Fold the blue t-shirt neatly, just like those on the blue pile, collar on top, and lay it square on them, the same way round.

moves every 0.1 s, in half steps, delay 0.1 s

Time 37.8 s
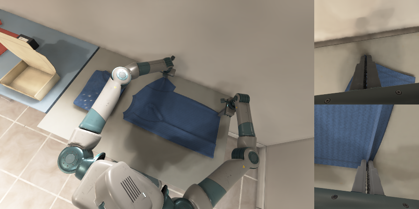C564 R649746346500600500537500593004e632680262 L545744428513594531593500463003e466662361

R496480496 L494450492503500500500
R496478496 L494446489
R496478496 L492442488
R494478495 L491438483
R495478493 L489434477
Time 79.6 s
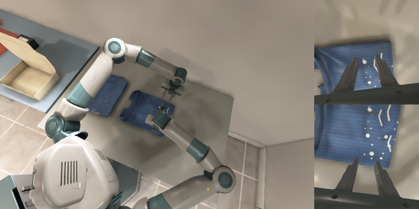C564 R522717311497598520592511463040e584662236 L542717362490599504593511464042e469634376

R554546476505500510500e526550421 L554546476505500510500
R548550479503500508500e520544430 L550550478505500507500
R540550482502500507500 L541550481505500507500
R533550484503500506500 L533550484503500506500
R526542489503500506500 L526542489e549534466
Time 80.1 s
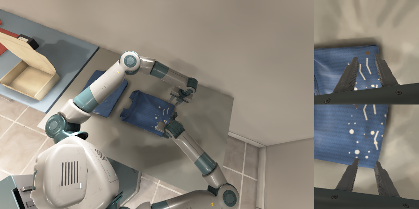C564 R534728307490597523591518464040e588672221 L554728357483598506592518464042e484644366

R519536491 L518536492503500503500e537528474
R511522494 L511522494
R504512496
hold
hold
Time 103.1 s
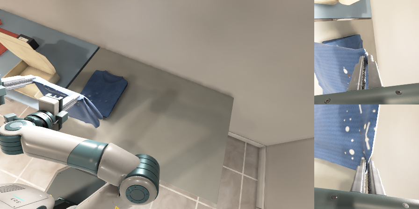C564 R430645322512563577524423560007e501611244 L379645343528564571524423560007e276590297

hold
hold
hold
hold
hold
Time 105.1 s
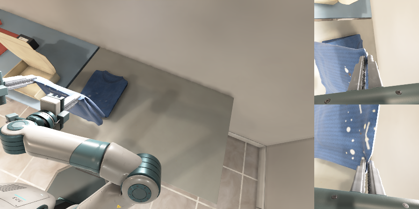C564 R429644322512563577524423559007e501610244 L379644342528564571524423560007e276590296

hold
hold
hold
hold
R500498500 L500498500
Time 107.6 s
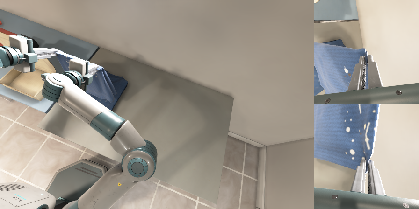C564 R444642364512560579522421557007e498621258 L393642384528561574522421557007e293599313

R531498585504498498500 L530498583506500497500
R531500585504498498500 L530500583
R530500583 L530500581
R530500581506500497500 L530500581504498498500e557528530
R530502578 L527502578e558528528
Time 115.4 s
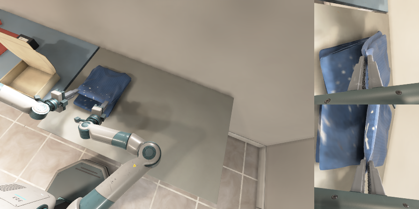C564 R440719350513555583520417552007e509668263 L389719369529556578520417552007e299638336

L498500496
hold
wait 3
R497502494 L497502494
R495508490501498499500 L495506490
R494514486 L495514485
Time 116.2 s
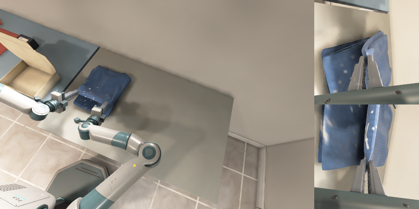C564 R440720349512555583520417552007e509669263 L389720368529556578520417552007e299639336

R493518481 L493518481
R492524476 L492524476
R492526474 L489526474
R489528474 L487528472
R487528470 L489528471e510524507
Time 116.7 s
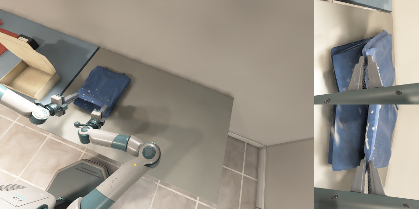C564 R438725345512555583519417552007e509674263 L387725364529556578520417552007e300643337

R487528470 L487530470e510524507
R489526471 L489526471e512524505
R490524472 L489524474e509524505
R490522475 L490522475
R490518478 L490518478
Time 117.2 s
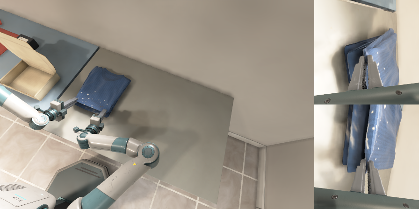C564 R436731340512555583519417552007e508678263 L385731359529556578520417552007e301647338

R492514482 L492512482
R495508488 L495508488
Re497496503
L498500496
hold
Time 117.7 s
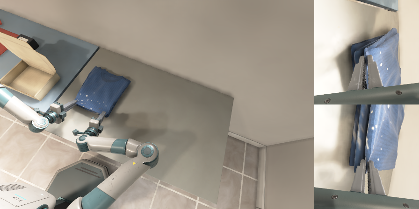C564 R435733337512554583519417552007e508680264 L384733356529556578520417552007e302650339

hold
hold
R500496497497500500510 L500496497500500500507
R500494497497502500517 L500494497500500500517
R500492500 L499492499
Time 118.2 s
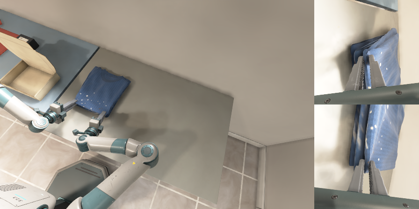C564 R435732337513555583519417552024e508679264 L384732356529555578520417552024e302650339

R500492503499500501510 L500492503499500501510
R502488507 L502486507
R502488507 L502488507500500500500
hold
hold
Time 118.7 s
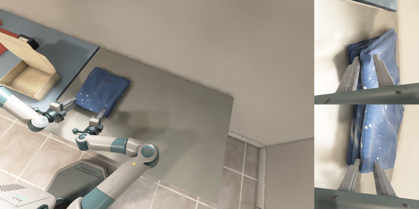C564 R435731338512556582520418553034e508678264 L384731357529556578520417552034e301648339

R497494492500500500500 L497496492
R493496483497500500500 L493496483497500500500
R490496475496500502500 L490498475496500502500
R487498470493500502500 L489498471493500502500e500488497
R487496467492500503500 L487496467492500503500
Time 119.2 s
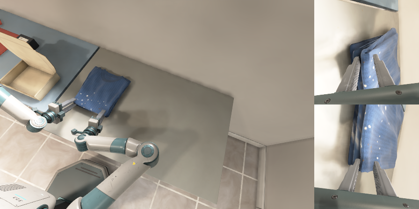C564 R434730335512558581521419555034e508678264 L383731354529558576521418554034e301647338

R487494464489500503500 L487492464489500503500
R487488464486500506500 L487486464485500505500
R487480467483500507506 L487480467483500507505
R492472476483500507500 L490474478483500507500
R496466486485500505510 L494470486483502504512
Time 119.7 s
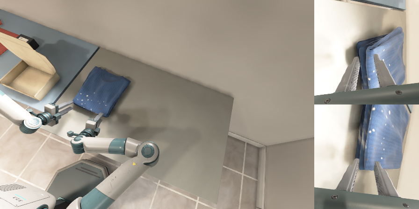C564 R432728328509566575524426562040e508673264 L380728348527566570524425562039e299641337

R498460493483500507500 L495462493483504501500
R498450496482498508511e509442487 L496454496483504501510e453444474
R498440496481498509500e515434481 L494444497480506501500
R500430497479498511514e516430477 L497434497475506501513
R501426496477498511500 L497428497472508501500
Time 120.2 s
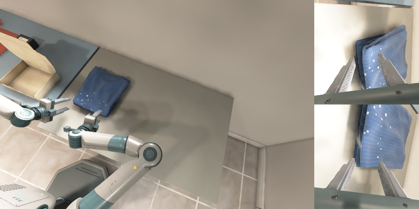C564 R432717327504575566527436572073e510661262 L379718347528576559527435571071e289629331

R503422497475498513514 L500422497470508500515
R503418503475498513500 L503418503470508500500
R505416507477498514514 L505416507472506499515
R507416517477498514500 L509416514470506497500e470466470
R508418521477498514512 L511416518470504497512
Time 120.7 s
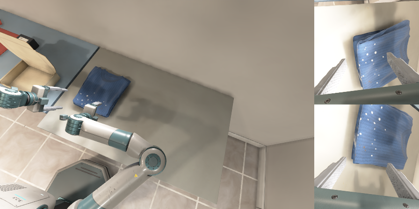C564 R433701329496586551532453582101e511649257 L380702348530587540531451582101e278618322

R510422528478498512500 L513420525472504499500
R511428529481498512509 L513424528474504498509
R511436529483498509500 L511434529477504498500
R510444528485498508506e482476514 L511440529480504498506
R507452525489498506500e481478515 L510450525484504499500
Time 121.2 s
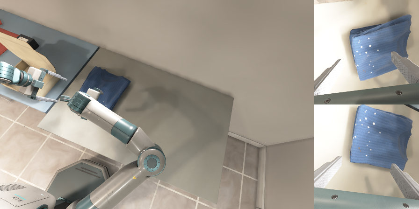C564 R435686335487592538534468589128e508643259 L382686354532592522533467589128e278617321

R507462519490500505500 L508460518487504499500
R505476512494500503500 L505476510
L502488504
hold
hold
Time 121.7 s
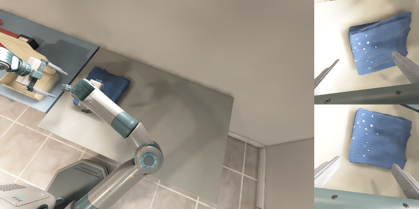C564 R436681338485593533534473590128e507640260 L383681357532593516534473590128e280617322

hold
L499500507503504503496
L497502519504508504490
L496506529507514507500
L495508536510518507493
L495510541512522508500
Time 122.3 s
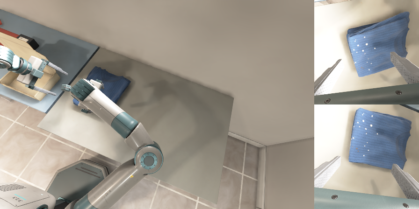C564 R436681338485593533534473590128e507640260 L383682361531594517540471587111e281618323

L493510547513524509491
L493514553515528511500e521514513
L492516557516530512490
L492520560518532513500
L492522563519534515489
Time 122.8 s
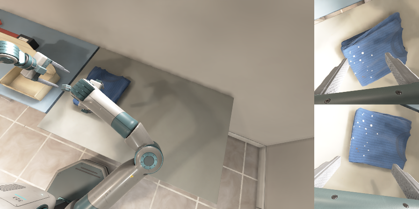C564 R436681338485593533534473590128e507640260 L382685372528594521558467574092e285621326

L494524567521536516500
L494526570521536516489
L494528570521538516500
L497532570521540516489
L498534568522542517500
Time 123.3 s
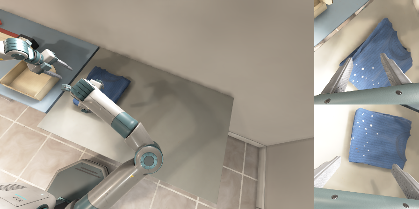C564 R436681338485593534534473590128e507640260 L381691387524593527579466551059e289627330

L499536567521542519492e531528520
L498536565518542519500e534528520
L500538562517542520491e538528518
L499542561515542519500
L499544558515540519492
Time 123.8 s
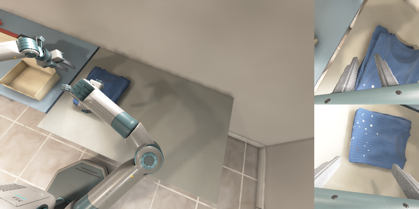C564 R436681338485593533534473590128e507640260 L381699401520593532594473519042e296633334

L500544554515538519500
L501544550515538519493
L501544547514536518500
L502542542512534516495
L502540540511530515500
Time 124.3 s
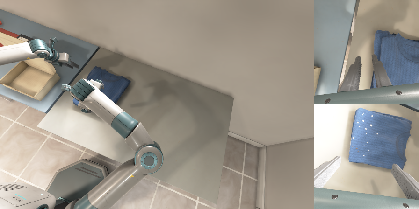C564 R436681338485593534534473590128e507640260 L381709412517592536598486489022e302640337

L502538537511528515495
L503534530509526514500
L503530527509522511497
L503526521508518510500
L501522517506516508500
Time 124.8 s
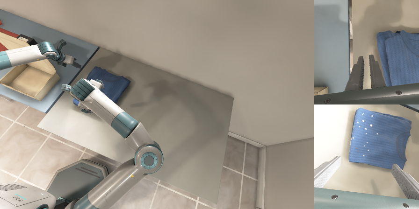C564 R436681338485593533534473590128e507640260 L381717420515591538595497469014e307646339

hold
L500506503
hold
hold
hold
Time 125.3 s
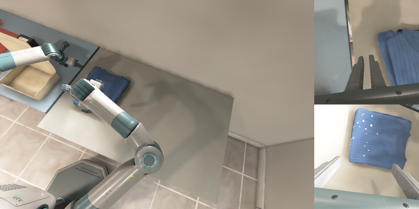C564 R436681338485593533534473590128e507640260 L382720422515591539593500464014e308647339

L500504503
L503512508
R499498499 L504520514
L507524517501502499500
L507530519
L509532519
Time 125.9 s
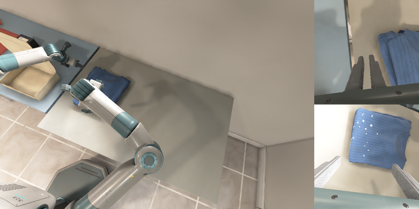C564 R436681338485593533534473590128e507640260 L383724425515591539593500464014e311651340

L511534521
L512536519
L512538519
L514538518
L516540515
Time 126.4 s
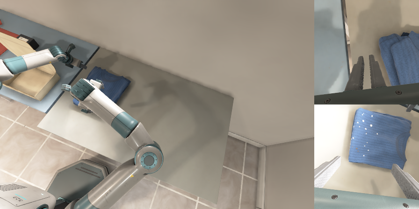C564 R436681338485593533534473590128e507640260 L385732429516591539593500463014e318658341

L519538512
L523530504
L524518500
L524506495
L521500492
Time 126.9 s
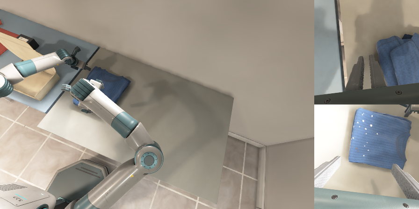C564 R436681338485593533534473590128e507640260 L390739431516591539593500463014e324663341

L521496489
L521496489
L518494489
L514494491
L512494492
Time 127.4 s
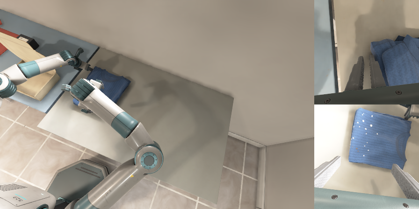C564 R436681338485593533534473590128e507640260 L394738430516590540593500463014e327663340

L512492492
L510492492
L510492492
L507494493
L507494493
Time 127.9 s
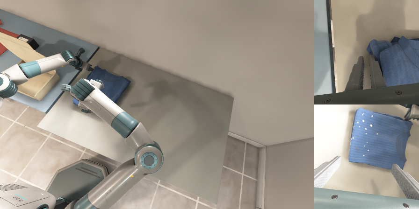C564 R436681338485593533534473590128e507640260 L397737429516590540593500463014e329662340

hold
L501496496
hold
hold
R507502507500500500495
R515504516500502497486
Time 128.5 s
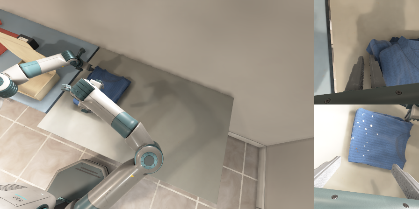C564 R436681338485593533534473590128e507640260 L397737429516590540593500463014e329662340

R524510527501502496500
R531512534503504494490
R536516541502504491500
R541520545502504491487
R545524551502504491500
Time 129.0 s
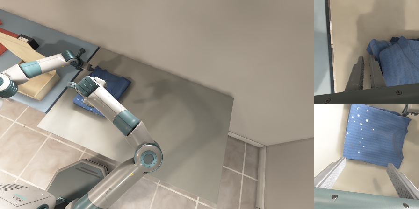C564 R442684345489593534535471589092e506642262 L397737429516590540593500463014e329662340

R550528556504506490486
R551532560504506490500
R553534561504506487485
R554540562504506487500
R554542562504506487489
